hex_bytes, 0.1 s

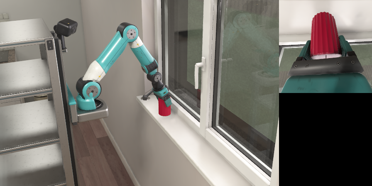R 117 829 1843, 32 93 18, -51 1 86, 72. Camera 951, -2 38 92, 100 4 0

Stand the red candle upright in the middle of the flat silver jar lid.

7C692681D7D88007B74C4
